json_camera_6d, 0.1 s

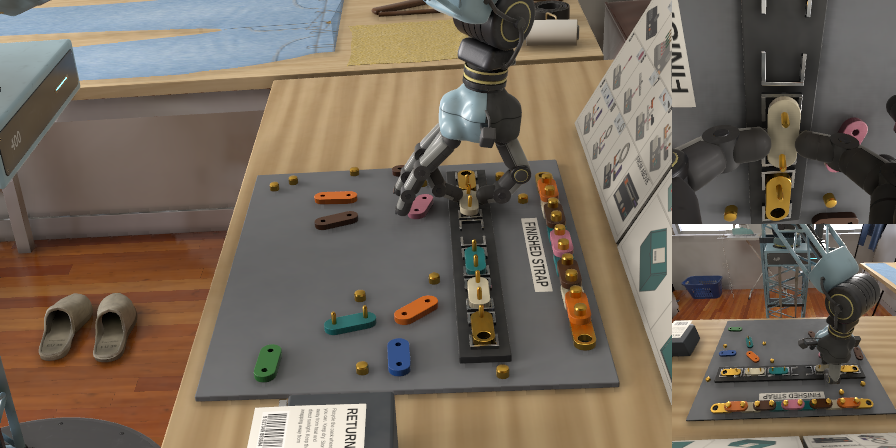R 191 -36 1571, -6 88 48, -100 -8 3, 18, tips 0 -22 158, 30 94 176, 0 19 160, -30 97 176. Camera 1512, -9 -88 -47
{"arm": {"position": [0.191, -0.036, 1.571], "rotation": [-0.062, 0.472, -0.879, -0.996, -0.083, 0.025], "gripper": 0.018, "thumb": [0.000, -0.022, 0.158], "index": [0.030, 0.094, 0.176], "middle": [0.000, 0.019, 0.160], "ring": [-0.030, 0.097, 0.176]}}

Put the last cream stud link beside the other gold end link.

{"arm": {"position": [0.193, -0.033, 1.575], "rotation": [-0.061, 0.472, -0.879, -0.996, -0.083, 0.025], "gripper": 0.003, "thumb": [0.000, -0.018, 0.156], "index": [0.030, 0.094, 0.176], "middle": [0.000, 0.012, 0.157], "ring": [-0.030, 0.098, 0.176]}}
